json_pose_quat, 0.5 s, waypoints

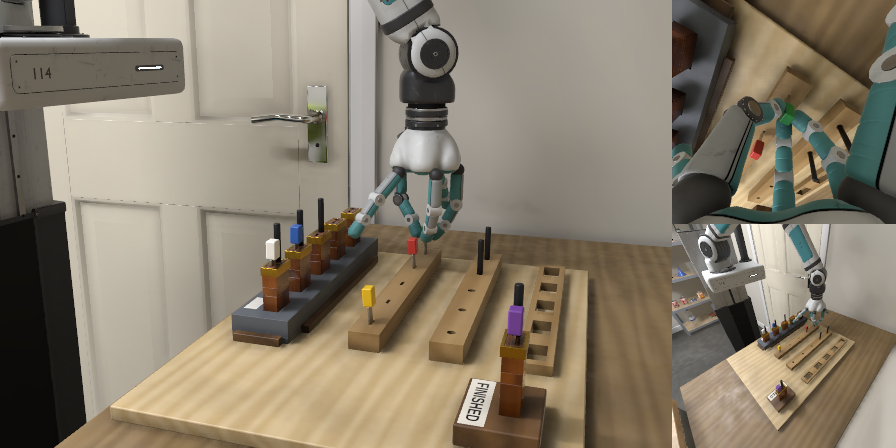R 508 313 75, 0 0 -100, 97 -26 0, 9, tips 0 -11 148, 112 -36 129, 9 12 148, -7 10 148, -112 -36 129. Base. Camera 853 -639 343, -44 86 -25, 89 46 -1
{"arm": {"position": [0.508, 0.313, 0.075], "rotation": [0.002, -0.794, -0.608, -0.001], "gripper": 0.009, "thumb": [0.000, -0.011, 0.148], "index": [0.112, -0.036, 0.129], "middle": [0.009, 0.012, 0.148], "ring": [-0.007, 0.010, 0.148], "little": [-0.112, -0.036, 0.129]}, "base": [0.000, 0.000, 0.000]}

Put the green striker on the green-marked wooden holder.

{"arm": {"position": [0.506, 0.311, 0.148], "gripper": 0.000, "thumb": [0.000, -0.003, 0.142], "index": [0.103, -0.034, 0.137], "middle": [0.003, 0.004, 0.142], "ring": [-0.002, 0.003, 0.143], "little": [-0.103, -0.034, 0.137]}}
